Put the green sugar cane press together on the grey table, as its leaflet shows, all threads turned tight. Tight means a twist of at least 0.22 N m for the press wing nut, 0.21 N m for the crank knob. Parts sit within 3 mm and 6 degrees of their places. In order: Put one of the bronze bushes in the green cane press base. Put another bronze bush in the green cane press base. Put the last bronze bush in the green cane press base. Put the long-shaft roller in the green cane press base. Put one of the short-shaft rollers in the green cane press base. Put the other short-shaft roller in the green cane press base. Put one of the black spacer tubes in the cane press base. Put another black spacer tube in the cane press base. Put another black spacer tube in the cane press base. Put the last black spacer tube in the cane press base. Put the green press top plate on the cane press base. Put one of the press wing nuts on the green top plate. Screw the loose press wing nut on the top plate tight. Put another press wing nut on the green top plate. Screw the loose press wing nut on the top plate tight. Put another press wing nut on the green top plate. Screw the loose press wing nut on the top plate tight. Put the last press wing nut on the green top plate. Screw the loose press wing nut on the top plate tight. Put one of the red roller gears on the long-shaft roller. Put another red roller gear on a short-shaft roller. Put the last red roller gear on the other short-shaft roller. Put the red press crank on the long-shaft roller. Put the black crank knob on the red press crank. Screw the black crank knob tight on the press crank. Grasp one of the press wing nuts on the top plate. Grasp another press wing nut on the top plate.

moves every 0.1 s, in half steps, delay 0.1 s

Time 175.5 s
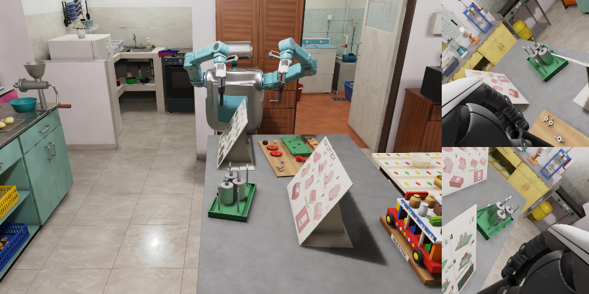C524 R500621703498600501493501400009t516534624i524558625m506559625e458598778 L578617706500600500517500599009t515466625i524441625m507442626e631605772

B501442528
B501439531
B501436532
B501433533
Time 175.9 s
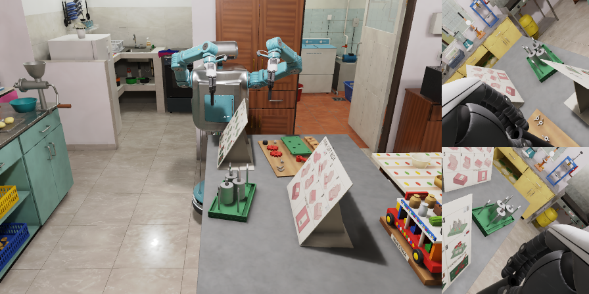C524 R487621705498600501502501400009t516534624i524558625m506559625e440598776 L565617715500600500508500600009t515466625i524441625m507442626e612605785

L499500498 B502432534
B502431535
B502432534
B502433534
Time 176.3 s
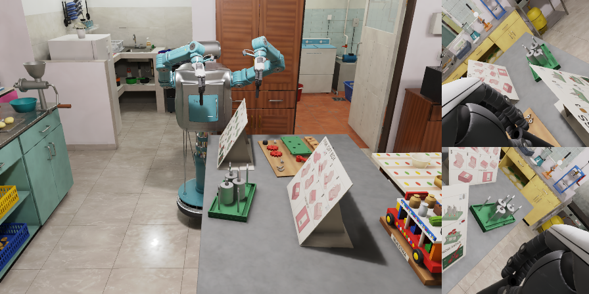C524 R472621705498600501513501401009t516534624i524558625m506559625e418598771 L549617724500600500497500600009t515466625i524441625m507442626e588605799

B501435533
B501438531
B501443528
Lt501490497 B501448526
